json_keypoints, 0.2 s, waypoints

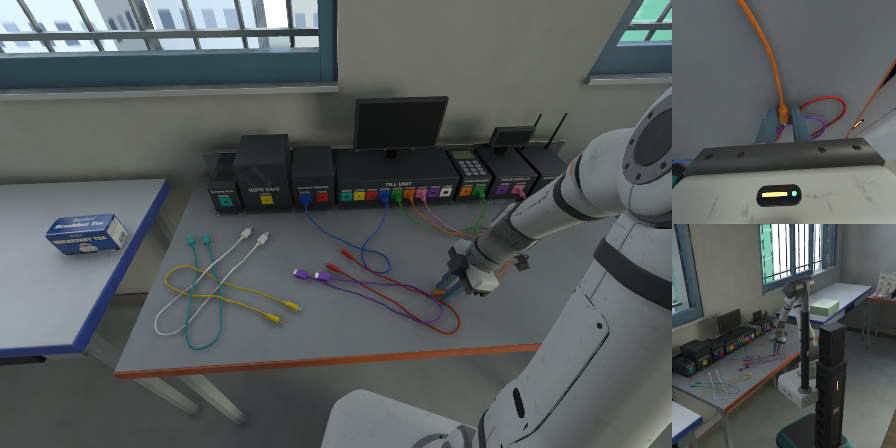R 412 39 19, -13 32 -94, -93 -37 0, 21. Base. Head 17 46. Camera 1 174 603, 66 21 -72, 30 -95 0
{"arm": {"points": [427.3, 1.0, 131.3, 430.9, 46.6, 18.5, 393.0, 31.7, 18.6]}, "base": [0.0, 0.0, 0.000], "head": [0.304, 0.800]}

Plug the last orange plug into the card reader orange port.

{"arm": {"points": [428.6, 0.3, 132.0, 422.6, 42.1, 19.2, 404.0, 34.8, 19.3]}, "base": [0.1, 0.0, 0.000]}
